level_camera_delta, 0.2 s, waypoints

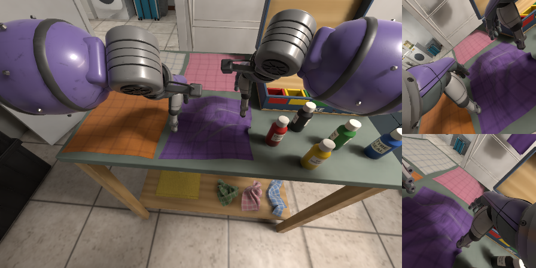R 111 314 369, 0 100 2, 2 -2 100, 89, tips 15 -5 124, 21 99 126, 4 99 125, -12 99 122. L -56 316 318, 0 100 1, -16 1 -99, 88, tips 15 5 124, 21 -98 126, 4 -98 126, -12 -99 121. Base. Head 5 52. Camera 393, 0 79 62, 100 0 0

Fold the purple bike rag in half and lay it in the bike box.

R506499484500497500499t500501500i500500499m500500500r500500500 L501498513500500500499t500500501i500501500m500500500r500500500 B500501500 E501500
